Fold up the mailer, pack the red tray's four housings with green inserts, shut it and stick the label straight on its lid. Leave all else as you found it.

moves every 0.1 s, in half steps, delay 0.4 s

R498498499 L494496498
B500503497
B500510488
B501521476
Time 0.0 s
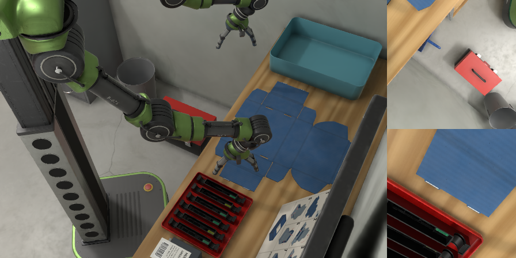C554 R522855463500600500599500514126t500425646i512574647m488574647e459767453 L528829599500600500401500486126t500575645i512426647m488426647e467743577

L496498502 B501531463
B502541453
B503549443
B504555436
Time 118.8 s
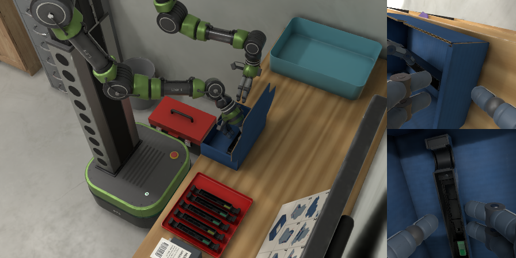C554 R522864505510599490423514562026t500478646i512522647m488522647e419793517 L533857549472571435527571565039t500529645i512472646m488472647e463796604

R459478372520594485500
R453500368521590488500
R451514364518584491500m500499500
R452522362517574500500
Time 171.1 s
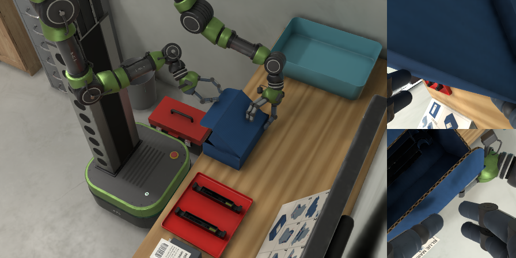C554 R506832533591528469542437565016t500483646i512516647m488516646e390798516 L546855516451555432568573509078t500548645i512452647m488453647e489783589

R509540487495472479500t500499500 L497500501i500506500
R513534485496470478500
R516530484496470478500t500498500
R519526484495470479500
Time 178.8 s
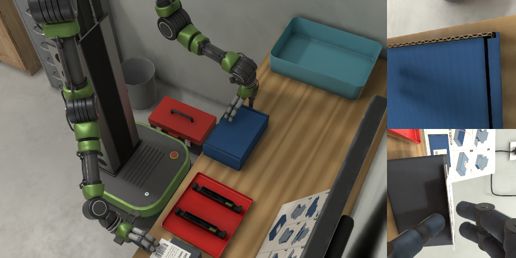C554 R451861392587500451500400500010t500485646i512512647m488514647e392795490 L529859533476594476565534568126t500575646i512425647m488426647e466793591

Rt500505500i500498499m500495500
Rt500504498i500496498m500498499
Rt500508495i500492496m500495497
R498494503t500512493i500488494m500492495
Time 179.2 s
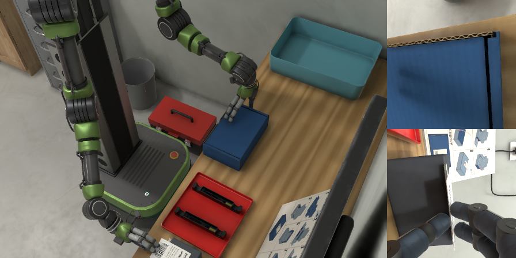C554 R451861392587500451500400500001t500490646i512507647m488509647e392795490 L530859533476594476565534568126t500575646i512425647m488426647e466793591

R494488505t500511494
R485470511t500511495
R473446518i500489495m500492497
R468436522i500490496
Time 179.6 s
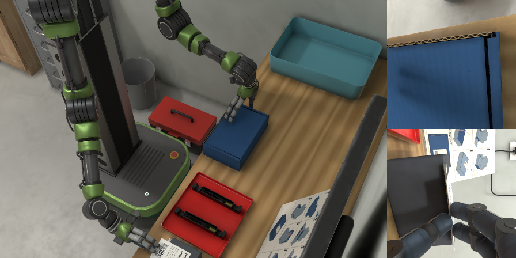C554 R451861392587500451500400500000t500493645i512506647m488507646e392795490 L530859533476594476565534568126t500575646i512425647m488426647e466793591

R475450515t500508497i500491497m500493497
Rt500507497i500493497
Rm500494497
R499496502t500507497
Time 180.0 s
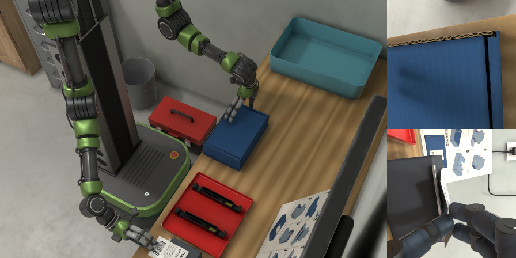C554 R449856393587501451500400499000t500494644i512505646m488507646e391796494 L530859533476594476565534568126t500575646i512425647m488426647e466793591

hold
hold
hold
hold
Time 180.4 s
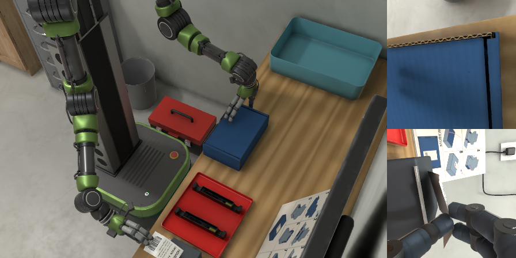C554 R447851394587501451500400500000t500493645i512505646m488507646e390797500 L530859533476594476565534568126t500575646i512425647m488426647e466793591

L499500504
hold
hold
hold
R528484537497500501500 L539496493499524504500
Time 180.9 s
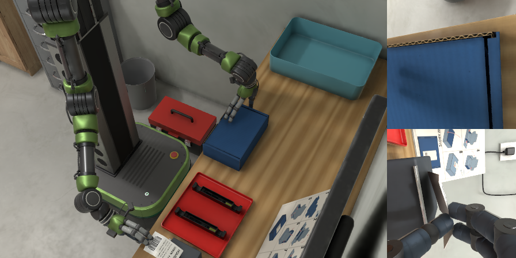C554 R447851394587500451500400500000t500493645i512505646m488507646e390797500 L530859533476594476565534568126t500575646i512425647m488426647e466793591

R556470573494502501500 L576496485499550509500
R581460605 L605492478498566510500
R589456617 L606494481497570508500
R587460624504500501500t500508497m500492497 L591492485495558504500
R585468627513500502500t500509495i500492496m500491496 L571492488496546499500
R581476629519500504500t500510495i500491496m500490496 L553492490496534499500
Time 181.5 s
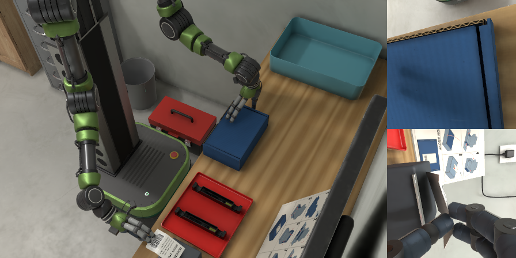C554 R450850398587500451501400500000t500493645i512505646m488507646e390798504 L534859532472593478571535561126t500575646i512425647m488426647e471791588

R583484630524502507500 L541492494497526498500
R582488632524502507500 L525494495497516498500
R582490632523502509500m500491496
R579488632520502509500
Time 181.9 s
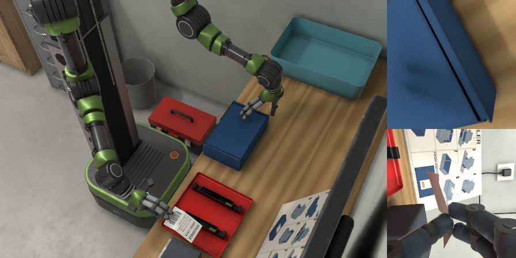C554 R465844416587502450502400499000t500493645i512505646m488507646e387798521 L549859529462592488585540533126t500575646i512425647m488426647e486781580

R575488634518502510500
R571486637512502508500t500508497i500492497m500492497
R568486637507500507500t500510496i500491496m500491496 L499498502
R567484639503500507500
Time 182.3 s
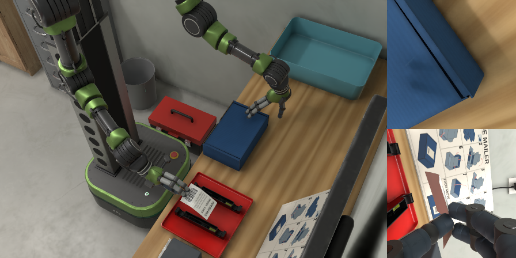C554 R478843436586512450506401486000t500493644i512504646m488506646e379797528 L554858527462592491589540523126t500575646i512425647m488426647e491777577

R567484639499498504500t500510495
R566484640495498504500
R563484641492496502500t500509496i500492496
R561486644487496501500t500508497i500493497m500492497
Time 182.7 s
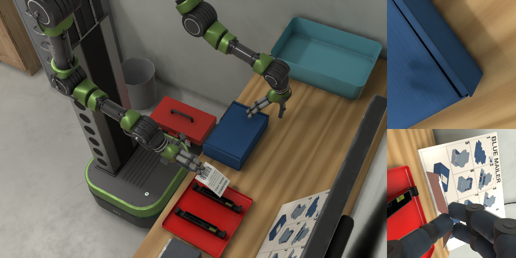C554 R490841457584521450511403478000t500493645i512504647m488506646e372796525 L554858527462592490589539522126t500575646i512425647m488426647e491777577

R558492645484496501500t500506497i500494497m500493497
R556496644485496504500
R551504640488498506500t500507497
R542510622494498508500
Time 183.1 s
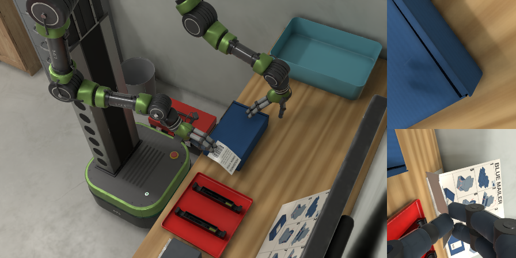C554 R502839479584522450514403480000t500493645i512504647m488506646e373797518 L554858527462592490589539523126t500575646i512425647m488426647e492777577

R533512603500500507500
R524512578503500507500
R516510557503502507500
R509506536
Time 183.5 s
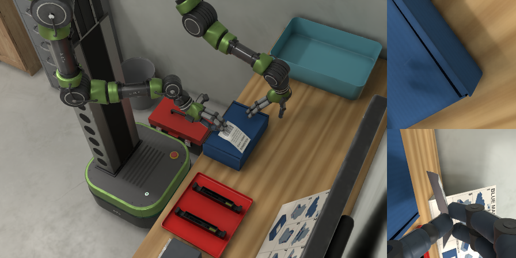C554 R511838501584520450516402488000t500493645i512504646m488506646e382798514 L554858527462592490589539523126t500575646i512425647m488426647e491777577

hold
hold
R499500502
hold
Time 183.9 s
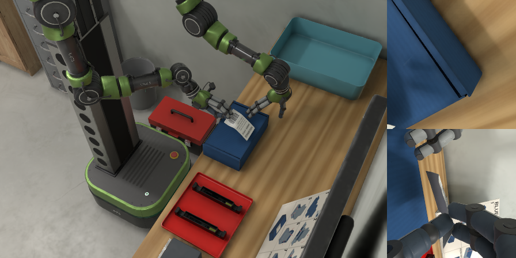C554 R516840515583523449520403488000t500493645i512504646m488506646e391798516 L554858528462592490589539522126t500575646i512425647m488426647e491777577

hold
hold
hold
R497500498 L497498498
hold
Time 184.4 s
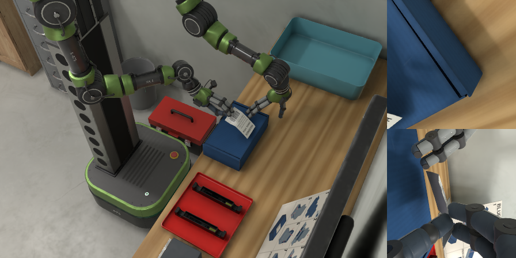C554 R517841517582524449521403488000t500493645i512504646m488506646e393798517 L554858528462592490589539523126t500575646i512425647m488426647e491777577

hold
hold
R497498501
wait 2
R500516500508500513500
R501534498516500526500
R498548499523500538500
R495554504525500541500 L497498498
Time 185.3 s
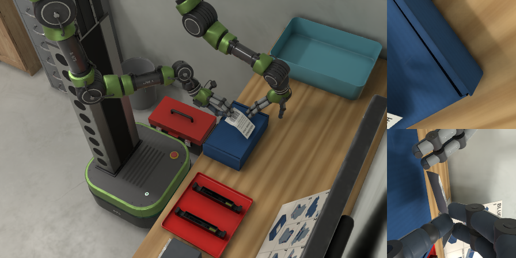C554 R517841517582524449521403488000t500493645i512504646m488506646e393798517 L554858527462592490589539523126t500575646i512425647m488426647e491777577

R491552506525500541500 L491500484
R493546507523500538500 L484502467
R492536504517500531500 L468506441
R493526503513500524500 L455514425
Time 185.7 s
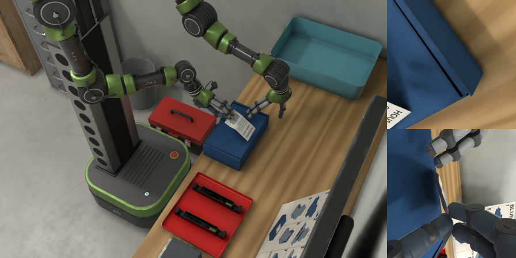C554 R517845517579536451530407482000t500493645i512504646m488506646e396798517 L554858527462592490589539523126t500575646i512425647m488426647e491777577

R494516501509500516500 L455524432500502500500
L465534452
Rt500508496i500492497m500492496 L479538474
R500500500t500509496 L490536490
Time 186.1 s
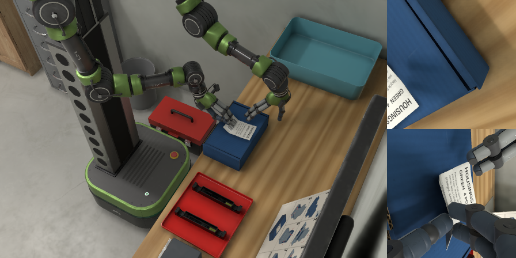C554 R516854518570557456549418470000t500493645i512504646m488507646e401798518 L553859523462592490589539523126t500575646i512425647m488426647e492776575

R500500500500500500500t500511495i500490496m500491496 L494526498
Li500501500
hold
Li500504501m500504502
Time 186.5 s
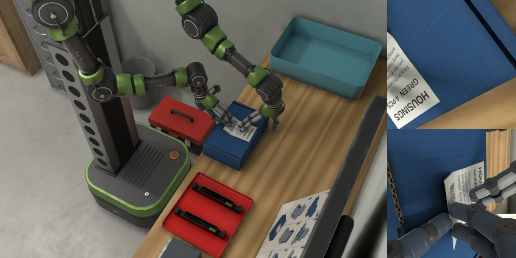C554 R515856518566563459554422467000t500493645i512505647m488506646e404797518 L547863514462592491589539522126t500575646i512425647m488426647e492772568

Li500505501
Lm500506502
R499498502t500508496i500492497m500493497 L496506502i500506502
R499494502t500503499i500497499m500498499 L496510502m500507502
